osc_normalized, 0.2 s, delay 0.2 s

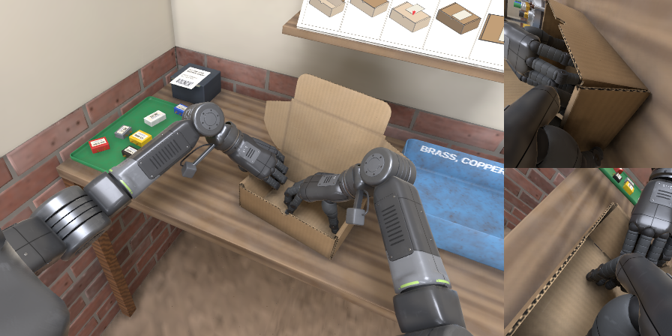R 643 -130 15, 7 1 -100, 13 99 2, 94, tips 15 -10 124, 21 98 127, 4 100 125, -13 102 121, -28 101 104. L 711 2 25, 53 -13 -84, 25 97 0, 29, tips 15 -32 124, 21 -78 126, 4 -74 125, -13 -69 122, -28 -62 109. Base. Camera 124 -168 614, 69 24 -68, 37 -93 4

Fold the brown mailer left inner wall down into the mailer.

[0.000, 0.000, 0.000, 0.000, 0.000, 0.000, -0.90, 0.000, -0.011, -0.001, 0.000, 0.000, 0.000, 0.000, 0.000, 0.000, 0.000, 0.000, 0.000, 0.000, 0.000, 0.000, 0.000, 0.002, 0.000, 0.000, 0.000, 0.000, 1.00, 0.000, -0.038, -0.023, -0.006, 0.023, -0.008, 0.000, 0.016, -0.007, 0.000, 0.000, 0.000, 0.000, 0.000, 0.000, 0.000, 0.000, 0.000]
